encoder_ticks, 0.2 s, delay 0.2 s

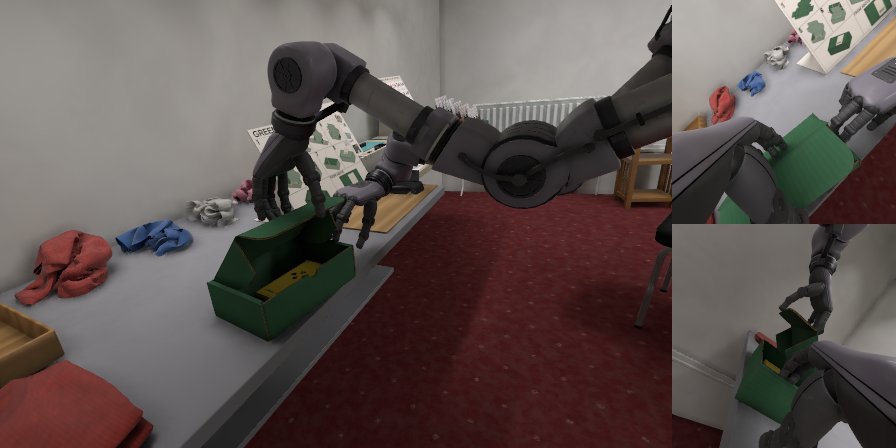R joints 36 -12 71 51 -72 -63, 651 24 839, 22 49 -84, 34 77 54, 71, tips 15 4 124, 24 89 125, 5 91 125, -11 40 66, -27 38 60. L joints 56 -10 67 -2 -100 -12, 669 164 949, -22 7 -97, -92 31 23, 79, tips 15 -4 124, 25 -98 126, 5 -97 125, -15 -90 121, -37 -88 109. Torso joints 366. Base. Camera 367 690 1150, 39 -85 -36, -92 -38 -11
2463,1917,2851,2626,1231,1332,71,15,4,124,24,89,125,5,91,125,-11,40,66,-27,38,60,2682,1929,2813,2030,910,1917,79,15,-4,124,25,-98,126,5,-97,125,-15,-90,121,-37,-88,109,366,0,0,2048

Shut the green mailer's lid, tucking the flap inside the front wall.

2462,1914,2843,2609,1228,1338,56,15,4,124,24,88,125,5,82,126,-11,40,66,-27,38,59,2635,1929,2879,2039,953,1910,62,15,-12,124,25,-94,126,5,-95,125,-15,-92,122,-38,-91,108,366,0,0,2048
